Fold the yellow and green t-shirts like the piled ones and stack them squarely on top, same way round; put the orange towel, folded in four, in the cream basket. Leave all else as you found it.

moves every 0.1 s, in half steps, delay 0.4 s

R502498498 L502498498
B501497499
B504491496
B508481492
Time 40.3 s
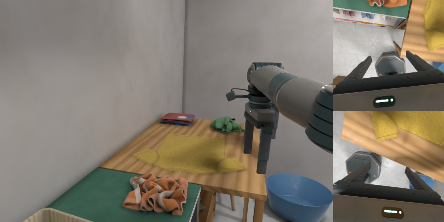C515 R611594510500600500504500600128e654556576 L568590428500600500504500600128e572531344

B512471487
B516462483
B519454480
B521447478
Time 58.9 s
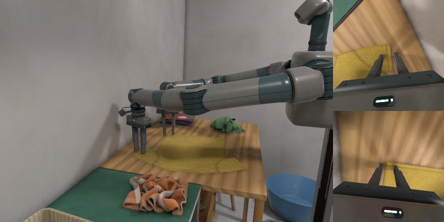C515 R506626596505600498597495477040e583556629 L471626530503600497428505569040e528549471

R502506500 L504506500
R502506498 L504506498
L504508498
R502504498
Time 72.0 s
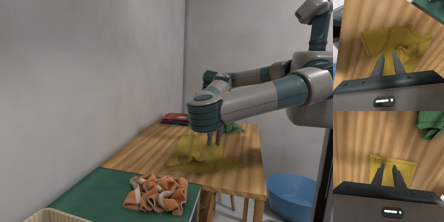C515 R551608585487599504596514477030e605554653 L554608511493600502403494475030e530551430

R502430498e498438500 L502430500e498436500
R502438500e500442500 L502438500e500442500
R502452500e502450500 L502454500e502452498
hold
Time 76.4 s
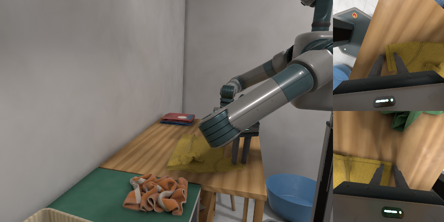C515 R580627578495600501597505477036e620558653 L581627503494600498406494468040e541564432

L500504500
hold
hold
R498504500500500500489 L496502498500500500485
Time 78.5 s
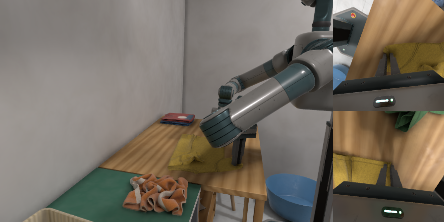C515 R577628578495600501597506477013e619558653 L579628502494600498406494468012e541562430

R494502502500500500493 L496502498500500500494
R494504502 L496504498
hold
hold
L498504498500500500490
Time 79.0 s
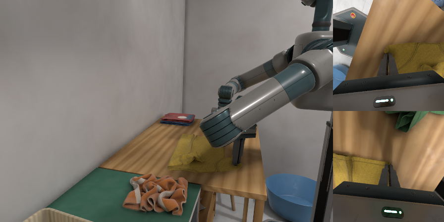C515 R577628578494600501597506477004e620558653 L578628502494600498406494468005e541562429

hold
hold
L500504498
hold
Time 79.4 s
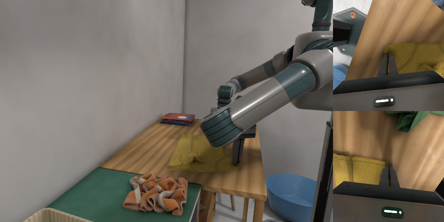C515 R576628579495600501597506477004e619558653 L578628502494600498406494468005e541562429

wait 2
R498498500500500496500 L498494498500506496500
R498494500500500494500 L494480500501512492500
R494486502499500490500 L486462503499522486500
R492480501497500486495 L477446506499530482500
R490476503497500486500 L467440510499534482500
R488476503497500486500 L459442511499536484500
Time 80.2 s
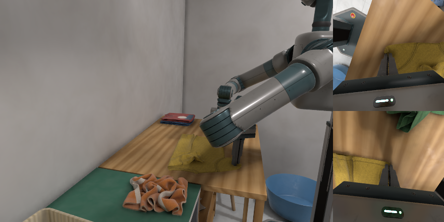C515 R576628579495600501597505477004e619558653 L578628502495600498405494468004e541561428

R484478503497502488500 L449450512501532486500
R480480504497500490500 L443456514501530488500
R478482504497500490500 L439464515501528490500
R478486504497500492500 L437468517501528492500
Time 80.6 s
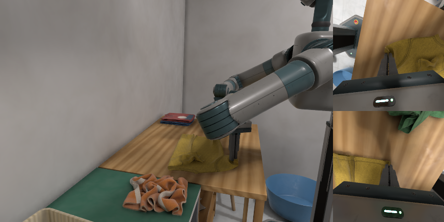C515 R575626579501600500597499477002e616556652 L575622503501600498402501480004e538554427

R478486504497500492500 L433472517501526492500e485460507
R477490506497500492500 L431476517501526492500e487466509
R477492506497500492500 L431482517502526494500e489470509
R477494506497500492500 L431488517502526494500e491478513
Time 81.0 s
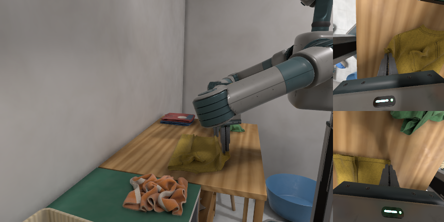C515 R572622580508600498597491477002e613554651 L565614505510599497400510500004e535545426

R477496506497500492500 L429494517502526494500e491482515
R475498506499500492500 L428500519503524492500
R475500506499500492500 L428502519503524492500
R475500506497500490500 L428504519503526492500
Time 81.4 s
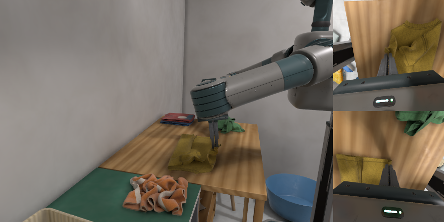C515 R568621581513599496596486477002e611552650 L554610508514599496402514514003e533539427

R477502506497500490500 L431508517503528492500
R478504504497500490500 L431514517505528492500
R480508504497500490500 L435524515505530490500
R480512504497500490500 L439532513505532490500
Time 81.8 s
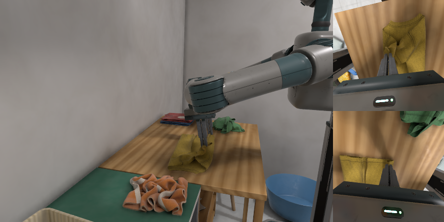C515 R564620582518598495596481477002e608552649 L542610511518598495406518528003e531537429

R484516505497500488500 L447544512505534488500
R486518503497500488500 L457552511507536488500
R490518503497500490500 L469550508507534488500
R494516502497500492500 L480542504507528492500
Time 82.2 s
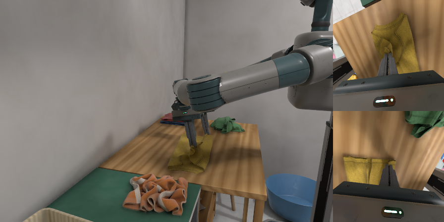C515 R560621583524597493594475478002e605552646 L531612513522597493412523542003e530537434

R498510500498500494500 L490526501504518496500
hold
hold
hold
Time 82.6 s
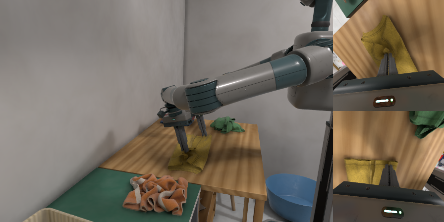C515 R557624583530595491593469478002e602553643 L524619515527596492422527557003e530540441

hold
hold
hold
L500498500
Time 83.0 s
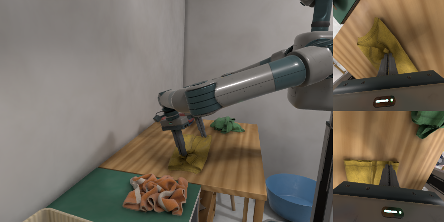C515 R556626584533594490591466478002e601553642 L522623516529595491429528565003e530542442

L500498502
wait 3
R498494500500500500524 L492496501500500502527
R494490502498502502500 L481494507502502506500
R480486504502504506500 L465492511503504510500
R467484508503506512500 L455490517507506515500
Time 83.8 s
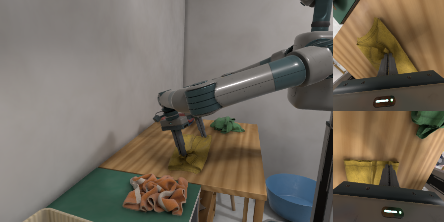C515 R556626584533594490591466478002e601553642 L521623516529595491429528565003e530542443

R463476509509510519500 L450482520507508513500
R469466510510512525500 L452472522507512513500
R479454508512514525500 L462460523505514508500
R489446509510516523500 L474450522506514506500
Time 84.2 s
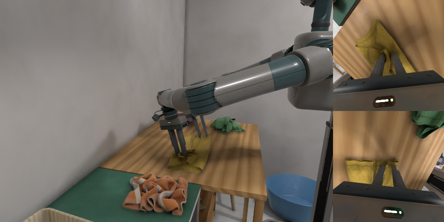C515 R555625584532594490592466478026e601553642 L519623517526596491429526566030e530541444

R495440508509516519500 L484446521504512504500
R501438508507516515500 L491442519504510502500
R501438508507514513500 L495440518504510502500
R503438508505514510500 L497440516502510502500
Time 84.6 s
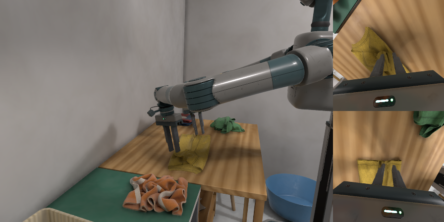C515 R550620585521598493593478471026e602550644 L511619520520598493432519571030e529538446

R503440508503512508500 L499440516502510502500
R503440508504512506500 L501442516502508500500
R503448508504510504500 L505450514
R506458506502508504500 L503460510500506500500
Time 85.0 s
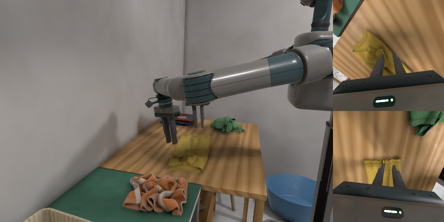C515 R549611587510599496592489462026e604545648 L508610523518598495436516575030e528534448

R504472504502506502500 L504474504500504500500
hold
hold
hold
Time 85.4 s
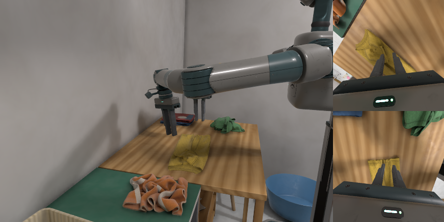C515 R549602588506600498589494456026e604541651 L508601526517598495439515578030e527529450

hold
hold
R510498501502506504519 L501498508502504500515
R520498504501512508500 L501498518502510502500
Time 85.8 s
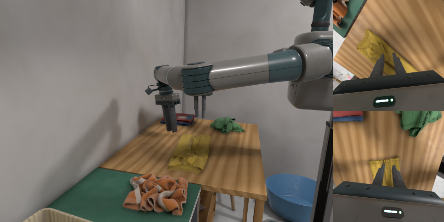C515 R550598589505600498588495453026e605539651 L508598527517598494441515579030e526528450

R534500507503524514500 L499500534504516502500
R544500507503532518500 L500500546504522504500
R548500508502538520500 L502500556504526504500
R546500505502540520500 L505500561504528504500
R542502503501542518500 L509500563504530504500
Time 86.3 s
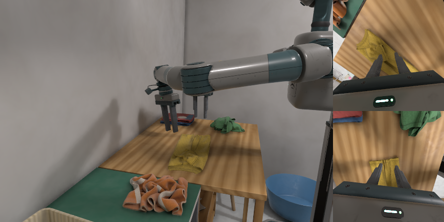C515 R550598589503600499587496451045e606540652 L508598528517598495442514580045e526528451

R536502501501542518500 L511502565506530504500
R532502498499542518500 L513502565506530504500
R528502500497542518500 L515504567504528504500
R524504498495542518500 L519504570504528504500
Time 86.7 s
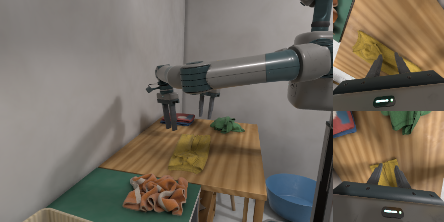C515 R557599591493600501576506435045e614541657 L508599536514599494453512588045e526527459

R520506500495542518500 L521504572502528502500
R516506497493542515500e524518506 L523504572502530502500
R510506497491542515500 L524506574502530500500
R504508494489544513500 L526508574502530500500
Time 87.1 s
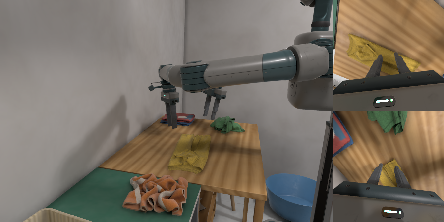C515 R562599591483598503558513419045e619544659 L510599547511599495468509594045e527527469

R501510492489544513500 L530512577502530500500
R495514490489544511500 L534514577500530500500
R491520487487542511500 L536518579500530500500
R487524485485542511500 L540522579500530500500
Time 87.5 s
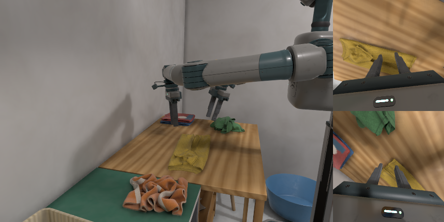C515 R565600591476597504539514409045e624547661 L513600557510599494482508598045e529528481

R485530483485542511500 L542528581502528500500
R484538479485542511500 L546538582502528500500
R482548479485540509500 L548548582502528500500
R481566481487534507500 L545568572500524500500
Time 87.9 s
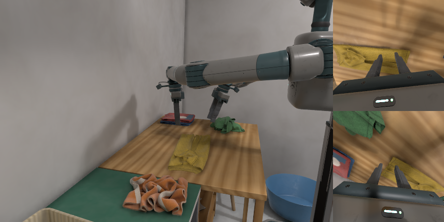C515 R564603590470595505512509401045e626552659 L518603572509599492501508600045e534528494

R483580485492524505500e518548479 L538582557500516500500
R489582491 L525584536
R492570493 L517572517
R496546496 L508546505
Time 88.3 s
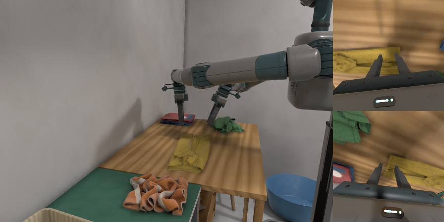C515 R562609588466594504488500401045e627560656 L525609585508599491517508598045e541531509

hold
hold
hold
hold
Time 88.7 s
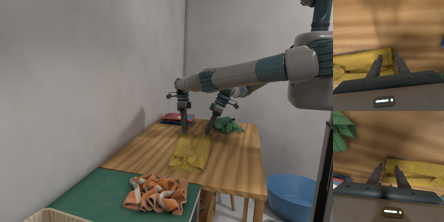C515 R559622586464593505478496403045e630567653 L530622593508599490523508597045e551538520

hold
hold
hold
L502496494
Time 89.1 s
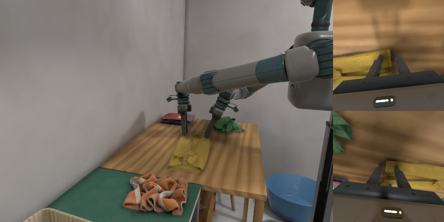C515 R559625586464593505478496403045e630568652 L530625593508599490523508597045e552539521

hold
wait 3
L502500498
R500500498 L502502496
R500502498 L504504496
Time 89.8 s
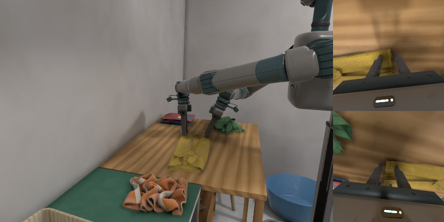C515 R559625586464593505478496403045e631568652 L530625593508599490523508597045e551539520

R500504498 L504504496
R498504498 L502506496
R498504498 L502506496
R498504498 L502506496
R498504498 L502506496
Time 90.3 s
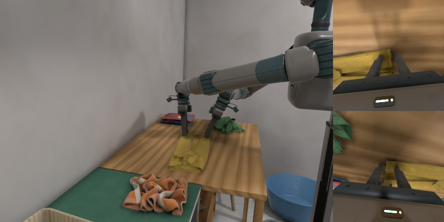C515 R559625586464593505478496403045e631568652 L530625593508599490523508597045e551540520

R498504498 L502506496
L502506496
R500502498 L502506496
L502506496
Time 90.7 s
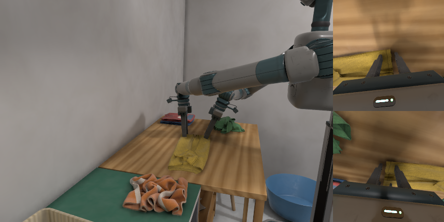C515 R558626586464593505478496403045e631569652 L530627593508599490523508597045e552540520

hold
hold
hold
R500500494500500500485 L501504492500500500485
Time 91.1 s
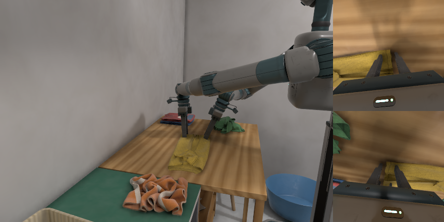C515 R558626586464593504478496403045e631569652 L530627593508599490523507597045e552541520

R499500488 L499504486
R497500486 L497502482
hold
R499500492 L499502486
hold
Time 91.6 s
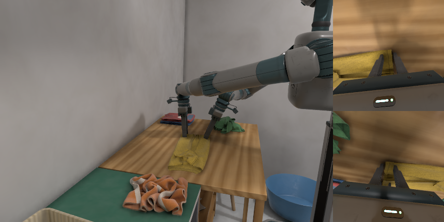C515 R558626586464593504478496403030e631569652 L530628593508599491524507597031e552541520

hold
hold
R500500496500500500490 L500502494498500500490
R499502490500500500490 L499502488498500500490
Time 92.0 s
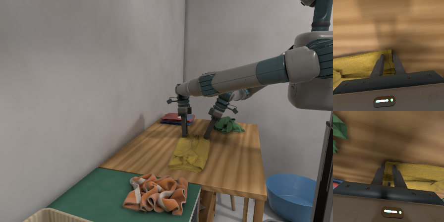C515 R558626584464593504478496403030e630570651 L530628591508599491524507597030e550541518

R497502486500500500492 L499502482500500500490
L499502484500500500493
R499502492500500500503
hold
L500504494500500498503
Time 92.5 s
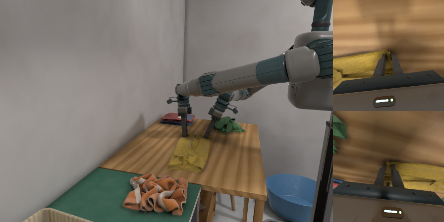C515 R558626584464593504478495403020e629570651 L530628590508599490524508597020e550541518

hold
hold
hold
hold
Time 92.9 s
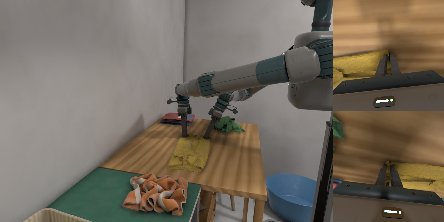C515 R557626582464593504478495403016e629570650 L530627589507599490524508597013e549541516

hold
R500502494502500500492 L499502492500500500492
R499502490502500500492 L499502488500500500492
R499502490 L499504486
R501502492500500498495
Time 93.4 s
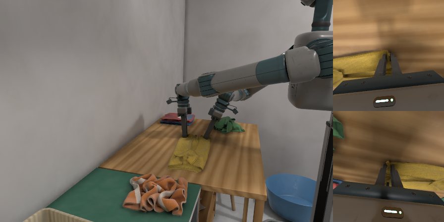C515 R557626582463593504478495403016e629570650 L530628589508599490524507597016e549541516

R500502494
hold
hold
hold
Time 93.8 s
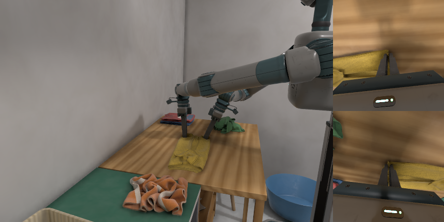C515 R557626582463593504478496403007e628571649 L529627588508599490524507597008e548541515

hold
R502492496 L500490494
R500478494502502498500 L499474492
R499458488 L497452486502498498500
R497438482504502496500 L498434480504498496495
R496428474504502496500 L496422472
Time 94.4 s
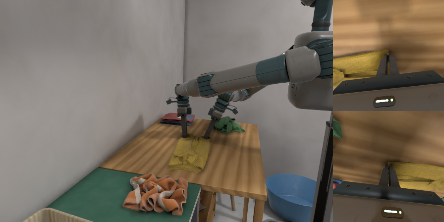C515 R557626581464593504478496403004e627571649 L529627588508599490524507597008e548541514

R494424467506502496500e432476477 L497420466504500496500
R493428459504502496500e420458476 L493424457504500496500
R492432453504502496500e407438477 L492430451504500496500
R488436445504500494500e400420476 L490436443502498494500
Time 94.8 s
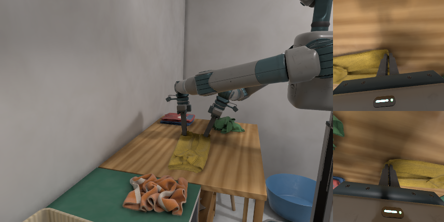C515 R557623580464593505477496403004e624570648 L529623587508599491524507597006e544538511

R488440441504500494500e396410470 L489440439502500494500
R487446437504500494500e399406462 L487444435
R487450435e405406457 L487452433504500496500
R488460441502502496500e419412460 L489460439
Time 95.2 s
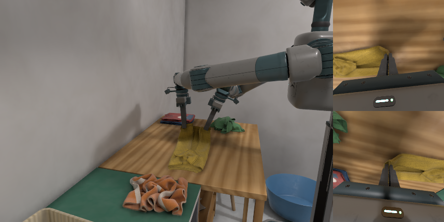C515 R555610574466594507476499403004e612564644 L528610581510599494524504597004e538532501

R492470451e436424465 L492470449
R494482469502500498500e460450477 L496482468
Re481474489 L499490484500500498500
L500496494
